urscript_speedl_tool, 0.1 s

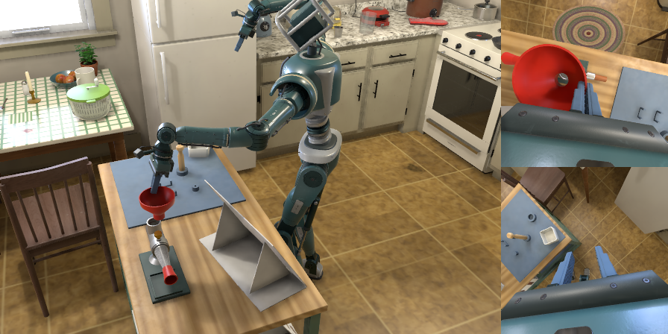R -62 784 2289, -42 91 7, 17 0 99, 40. L -336 969 1366, -28 94 -20, -36 9 93, 3. Base. Camera 1248, 0 54 84, 100 0 0

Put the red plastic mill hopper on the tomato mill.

speedl(in_tool([0.000, 0.000, 0.000, 0.00, 0.00, 0.00]), a=5) # right
rq_move(163) # right
speedl(in_tool([0.038, 0.007, 0.060, 0.01, -0.04, -0.02]), a=5) # left
rq_move(254) # left
set_base([0.000, 0.000, 0.00])
